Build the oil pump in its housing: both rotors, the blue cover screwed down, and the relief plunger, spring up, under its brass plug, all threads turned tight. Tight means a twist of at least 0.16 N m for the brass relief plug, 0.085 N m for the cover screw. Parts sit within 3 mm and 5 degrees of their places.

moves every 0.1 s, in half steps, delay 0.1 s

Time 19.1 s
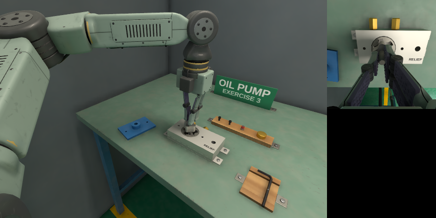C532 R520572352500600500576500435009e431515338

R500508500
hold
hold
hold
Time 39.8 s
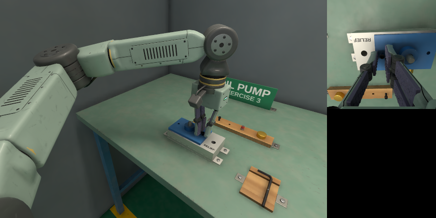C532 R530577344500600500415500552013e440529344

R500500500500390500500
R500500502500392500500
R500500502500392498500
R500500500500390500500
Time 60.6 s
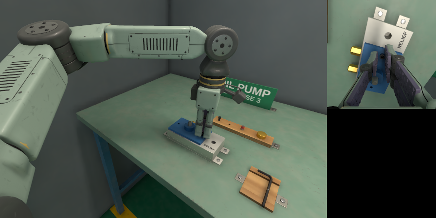C532 R530578344500600500479500402013e439516340

R500500500500392500500e500500500
R500500500500392500500
R500500500500392500500e498502500
R500500498500394500500e498508502
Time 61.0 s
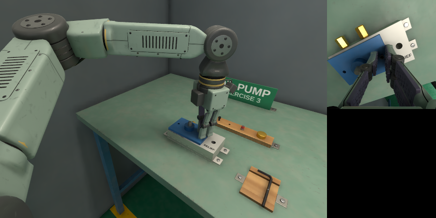C532 R529578344499600500556501417013e439515340

R500502498500392498500e498502500
R500500500500394500500e498506502
R500498500500394500500
R500500500500390500500e501490496
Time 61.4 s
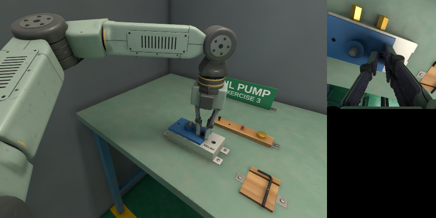C532 R529578344500600500600500493013e439515340

R500500498500392500500e500506502
R500500498500398500500
R500500500500414500500
R500500500500440500500
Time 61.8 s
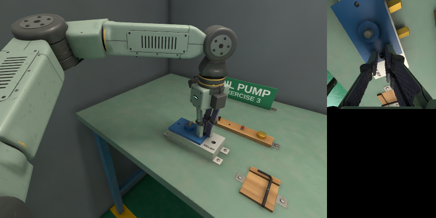C532 R529578344500600500582500557013e439514340

R500500500500466500500
hold
hold
R500500500500516500487
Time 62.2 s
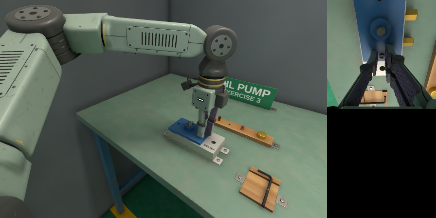C532 R529578344500600500569500573013e439512339

R500500500500536500500e499518506
R500500500500568500500
R498500500500594500500
R500502502500604500500
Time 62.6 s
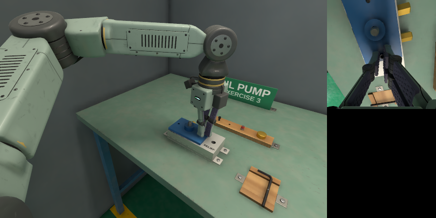C532 R529578344500600500594500534006e439517341

R500502502500606500500
R500502502500608500500
R500502502500608500500
R500502502500610500500
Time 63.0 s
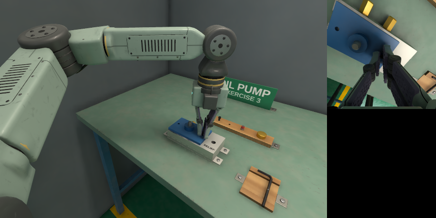C532 R529578344500600500594500465004e439522342

R502502502500608500500e501530508
R502502502500610500500
R502502502500608500500
R502502502500606500500
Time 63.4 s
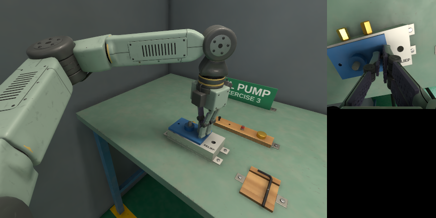C532 R529578344500600500530500405004e440528344

R502502500500608500500
R502502500500608500500
R502502500500610500500e502498500
R502502500500610500500
